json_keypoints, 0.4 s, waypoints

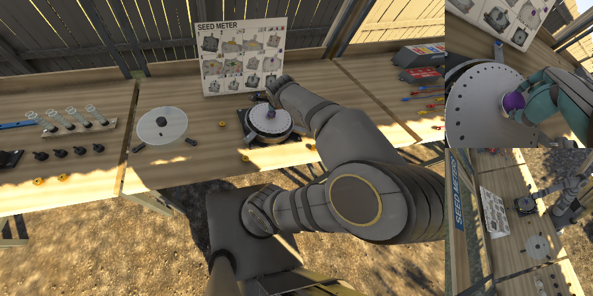R 411 -128 77, 1 -2 -100, 78 -63 2, 12, tips 5 24 103, 15 59 104, 5 38 53. Base. Head -10 58. Camera 7 147 519, 52 -9 -85, -17 -98 0
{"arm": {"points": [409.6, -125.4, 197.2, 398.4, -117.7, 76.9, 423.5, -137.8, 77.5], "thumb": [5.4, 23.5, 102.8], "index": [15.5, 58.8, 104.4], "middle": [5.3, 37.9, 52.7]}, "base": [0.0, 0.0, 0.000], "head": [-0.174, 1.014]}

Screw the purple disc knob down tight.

{"arm": {"points": [411.1, -126.7, 198.6, 408.3, -120.5, 78.3, 415.0, -139.9, 78.9], "thumb": [22.5, 64.8, 77.4], "index": [20.7, 16.9, 78.6], "middle": [5.3, 37.4, 53.4]}, "base": [-0.2, -0.1, 0.000]}
